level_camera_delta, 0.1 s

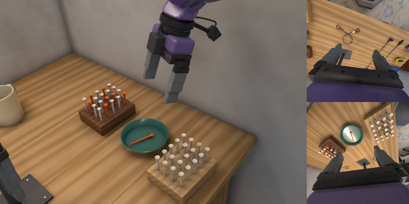R -7 369 523, -28 95 -13, 44 0 -90, 94. L -223 301 172, 0 100 0, -56 0 -83, 94. Camera 557, -4 62 78, 100 6 0

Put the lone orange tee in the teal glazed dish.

done
